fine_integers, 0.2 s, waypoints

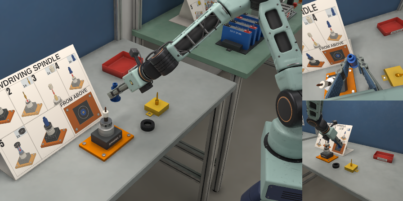R 620 -158 143, 65 -28 -71, -41 -91 -1, 26. Camera 259 983 977, 16 -79 -59, -97 -22 3
62021,-15807,14261,27142,-5831,11238,2633

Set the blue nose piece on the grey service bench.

62023,-19612,11619,26751,-6443,11110,0
